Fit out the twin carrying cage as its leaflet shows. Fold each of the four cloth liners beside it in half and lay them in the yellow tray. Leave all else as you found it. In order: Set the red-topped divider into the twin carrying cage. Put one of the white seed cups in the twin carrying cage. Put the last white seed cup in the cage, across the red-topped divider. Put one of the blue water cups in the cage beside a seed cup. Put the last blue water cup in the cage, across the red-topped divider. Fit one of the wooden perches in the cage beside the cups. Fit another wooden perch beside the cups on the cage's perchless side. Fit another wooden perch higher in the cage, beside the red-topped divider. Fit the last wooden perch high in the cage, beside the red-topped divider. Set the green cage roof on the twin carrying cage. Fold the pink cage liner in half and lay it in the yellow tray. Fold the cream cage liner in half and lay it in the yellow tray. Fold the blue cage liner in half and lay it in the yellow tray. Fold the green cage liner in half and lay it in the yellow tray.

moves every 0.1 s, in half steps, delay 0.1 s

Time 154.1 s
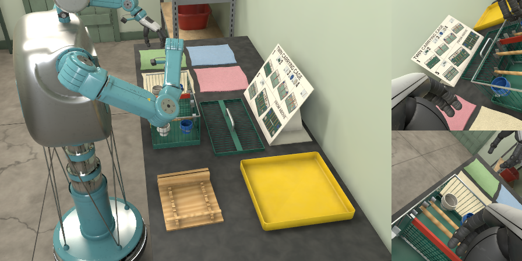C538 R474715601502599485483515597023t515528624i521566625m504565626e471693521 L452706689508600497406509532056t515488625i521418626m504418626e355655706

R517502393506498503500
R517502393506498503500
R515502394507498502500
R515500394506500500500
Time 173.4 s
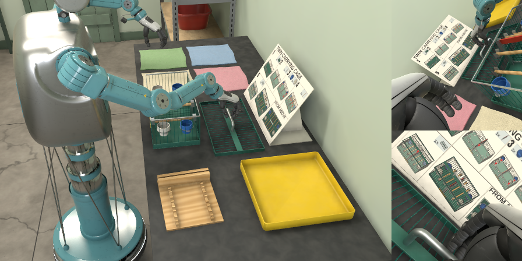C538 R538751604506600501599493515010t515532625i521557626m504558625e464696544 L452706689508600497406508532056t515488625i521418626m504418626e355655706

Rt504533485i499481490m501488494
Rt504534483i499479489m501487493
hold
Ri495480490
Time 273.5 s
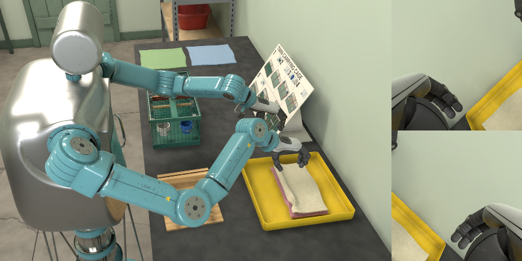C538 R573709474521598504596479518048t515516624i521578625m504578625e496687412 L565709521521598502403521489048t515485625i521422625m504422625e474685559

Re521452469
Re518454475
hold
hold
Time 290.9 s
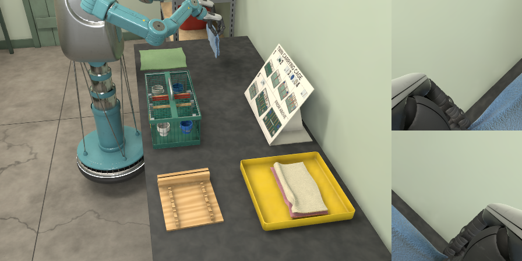C538 R531712733523597505595476518000t515535625i521550626m504551624e457682664 L524712781524597503404524489000t516467624i521452625m505454625e431688820

B500455500
B500452500
B499448500
B499445500
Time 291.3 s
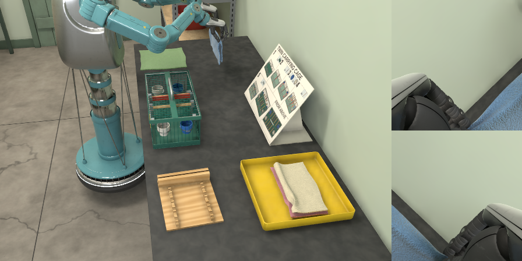C538 R534712712523597505595476518000t515535625i521550626m504551624e460682644 L527712760524597503404524489000t516467624i521452625m505454625e434688799

B500442500
B500440499
B500437499
B500435500
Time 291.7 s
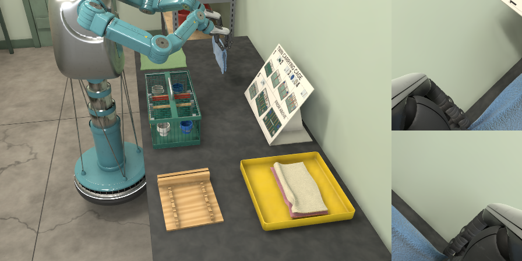C538 R538712689523597505595476518000t515535625i521550626m504551624e463682624 L530712737524597503404524489000t516467624i521452625m505454625e437688780

B500432500
B500430500
B500429500
B500428500
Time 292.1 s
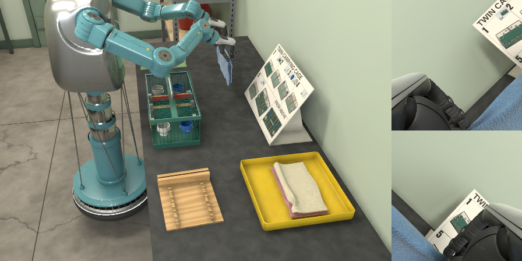C538 R543712656523597505595476518000t515535625i521550626m504551624e469682588 L535712704524597503404524489000t516467624i521452625m505454625e443688743

B499427500
B499426500
B500425500
B500424500
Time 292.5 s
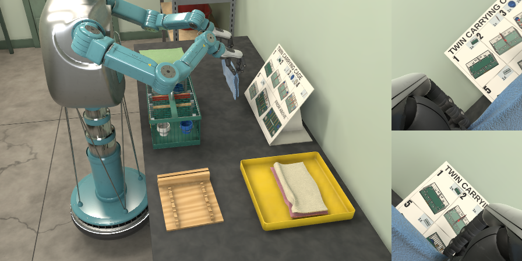C538 R547712624523597505595476518000t515535625i521550626m504551624e473682556 L540712672524597503404524489000t516467624i521452625m505454625e448688711

B500424500
B500425500
B500425500
B499426499
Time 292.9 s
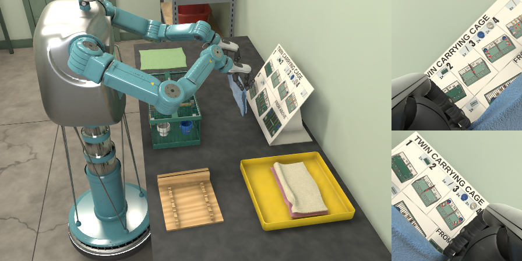C538 R552712591523597505595476518000t515535625i521550626m504551624e478682523 L545712639524597503404524489000t516467624i521452625m505454625e453688678

B499427499
B500428500
B500428500
B500430500
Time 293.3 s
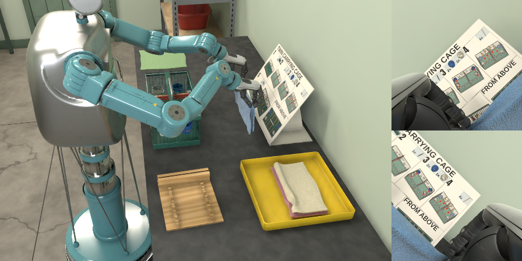C538 R556712563523597505595476518000t515535625i521550626m504551624e482682499 L549712612524597503404524489000t516467624i521452625m505454625e456688655

B500432500
B500435500
B500437500
B500439500
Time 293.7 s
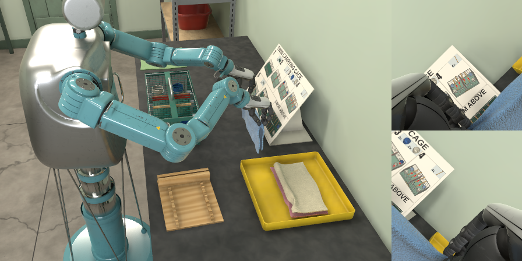C538 R561712534523597505596476518000t515535625i521550626m504551624e486682470 L554712582524597503404524489000t516467624i521452625m505454625e461688625

B500442500
B499445500
B499448500
B500451500
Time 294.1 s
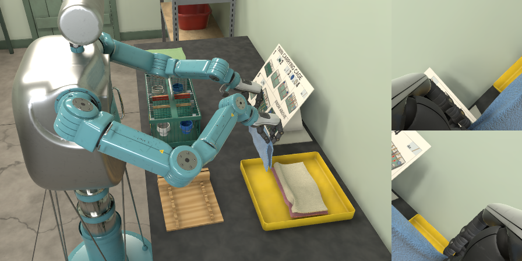C538 R565712509523597505596476518000t515535625i521550626m504551624e490682444 L557712558524597503404524489000t516467624i521452625m505454625e465688600

B500455500
B500458500
B500462500
B500466500
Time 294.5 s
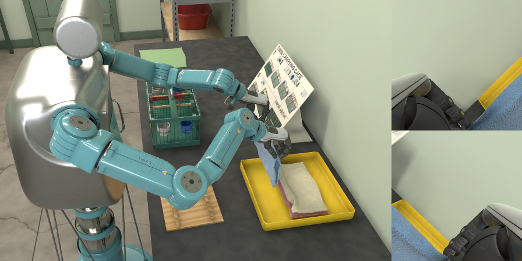C538 R567712490523597505596476518000t515535625i521550626m504551624e493682424 L560712538524597503404524489000t516467624i521452625m505454625e468688580

B500470499
B500474499
B500478500
B500482501
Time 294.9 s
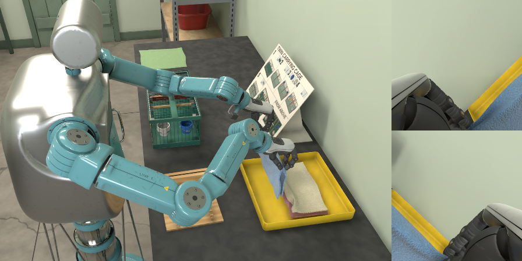C538 R569712477523597505596476517000t515535625i521550626m504551624e495682411 L562712526524597503403524489000t516467624i521452625m505454625e470688566

B500486500
B500491500
B500495500
hold
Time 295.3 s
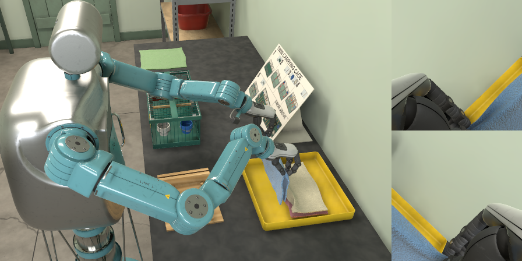C538 R570712472523597505596476518000t515535625i521550626m504551624e496682405 L563712520524597503404524489000t516467624i521452625m505454625e471688560

hold
hold
hold
hold
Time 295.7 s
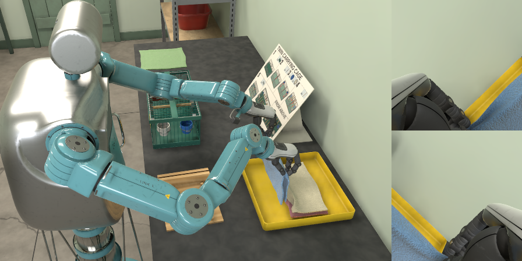C538 R570712472523597505596476518000t515535625i521550626m504551624e496682404 L563712521524597503404524489000t516467624i521452625m505454625e471688560

L500500500
hold
R507502502500500497500 L507502502500500497500
R518506505500500494500 L518506505500500494500
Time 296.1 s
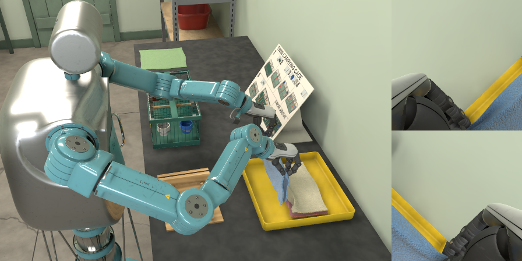C538 R571712472524597505595476518000t515535625i521550626m504551624e496682404 L563712521524597503404525489000t516467624i521452625m505454625e471688560

R534514509502500490500 L534514509502500490500
R549520511502500484500 L549518514502500484500
R558522514502500482500 L558522517502500482500
R562522516503500480500 L560524517502500482500
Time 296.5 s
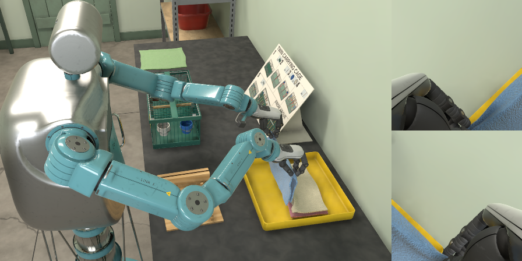C538 R580716475533594506593467517000t515535625i521550626m504551624e496683410 L573716523533594504406533489000t516467624i521452625m505454625e472688557

R559524516505500482500 L558526517502500482500
R552528511503500483500 L552526514502500482500
R538528508503500486500 L537530509502500484500
R523530503502500490500 L521530505502500490500
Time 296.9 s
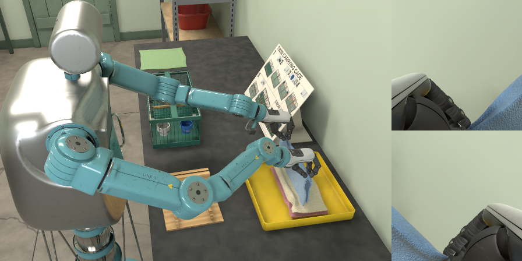C538 R591721478543590508588456516000t515535625i521550626m504551624e496684419 L584721526544590505411544490000t516467624i521452625m505454625e474688551

R504526502500500494500 L504528502500500494500
R490520498 L492520500
R480516497 L480516497
R476512495 L475512497
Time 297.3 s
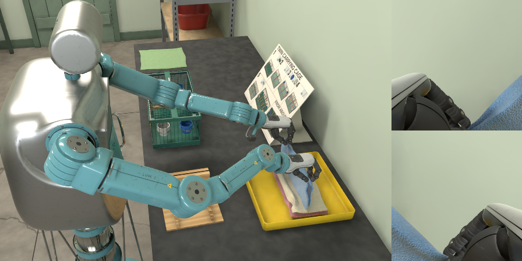C538 R590726478545589508587454517000t515535625i521550626m504551624e494687419 L583726526546589505412546490000t516467624i521452625m505454625e472691550

R475514497500500503500 L473514498500500503500
R475516497e495508480 L475516497
R476518495500500503500e496508482 L476518498500500506500
R476522495498500504500 L477522497
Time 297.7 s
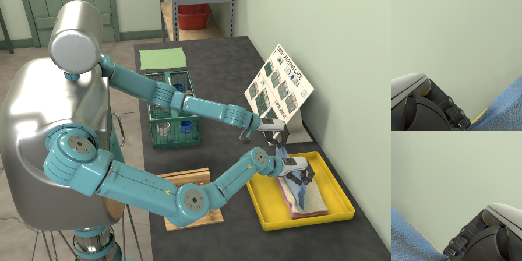C538 R585729477544589508588455516000t515535625i521550626m504551624e493689415 L578729525544590505411544490000t516467624i521452625m505454625e469695553

R477524497498500504500 L477522497498500504500e491510511
R480524497498500504500 L479524498498500504500
R479524495498500504500 L479524498500500506500
R479524495500500506500 L477526497
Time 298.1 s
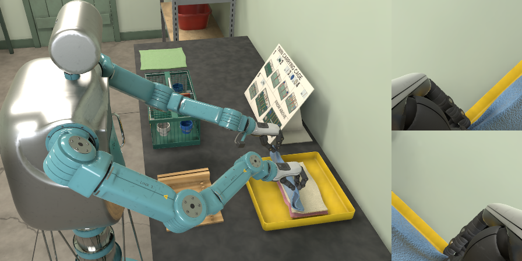C538 R580734476541591507589458517000t515535625i521550626m504551624e491692413 L573734524541591504410541490000t516467624i521452625m505454625e466697555

R480524497500500506500 L480524497501500504500
R480526497498500504500 L482526498500500506500
R482526498498500504500 L482526498500500506500
R483526497500500506500 L482528498500500506500
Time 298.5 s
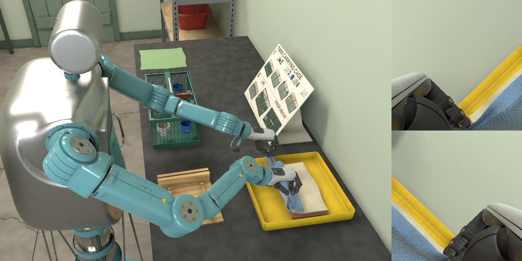C538 R576740475538592507591461517000t515535625i521550626m504551624e489695412 L569740524538592504408538490000t516467624i521452625m505454625e464699555

R483526497498500507500 L482526498500500506500
R483526497498500507500 L482526498500500506500
R482528498 L482526498500500506500
R480528497500500506500 L482528498498500507500
